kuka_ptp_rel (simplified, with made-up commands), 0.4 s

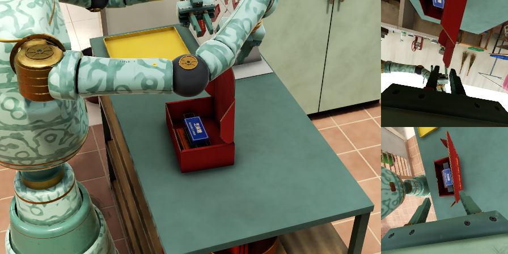R joints 91 22 -72 66 148 -126 5, 525 -100 344, -26 31 -92, 96 -1 -27, 70. L joints 52 34 -39 71 152 -90 128, 539 134 294, -2 -98 -20, 100 -1 -1, 26. Torso joints 386. Base. Camera 41 -1409 1228, 22 75 -63, 96 -29 -2

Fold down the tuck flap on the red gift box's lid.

R: PTP_REL {A1 0.01, A2 0.03, A3 0.00, A4 0.08, A5 0.00, A6 0.02, A7 0.04}
L: PTP_REL {A1 3.88, A2 -7.78, A3 -2.04, A4 -7.64, A5 -1.74, A6 -2.38, A7 -3.92}
